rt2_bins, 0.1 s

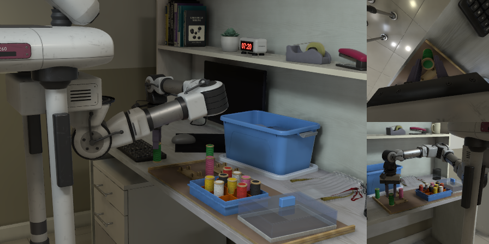R 583 299 111, 1 0 -100, 61 80 1, 31. Base. Camera -170 -1272 579, 47 86 -22, 88 -48 1

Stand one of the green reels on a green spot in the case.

0 128 118 140 128 128 128 193 128 128 128
